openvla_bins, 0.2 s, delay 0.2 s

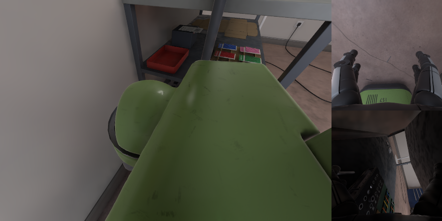R 99 -99 980, 41 -54 74, 36 -64 -67, 126, tips 18 -101 127, 18 102 129, -18 102 129, -18 -102 129. L -85 884 33, 0 66 75, -98 -16 14, 126, tips 18 74 147, 18 -74 147, -18 -74 147, -18 74 147. Base. Head -83 49. Camera 857, 0 -66 -75

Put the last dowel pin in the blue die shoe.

128 126 130 128 128 129 255 128 128 128 128 128 128 128 128 128 128 128 128 128 128 128 128 128 128 255 128 128 128 128 128 128 128 128 128 128 128 128 128 128 128 128 128
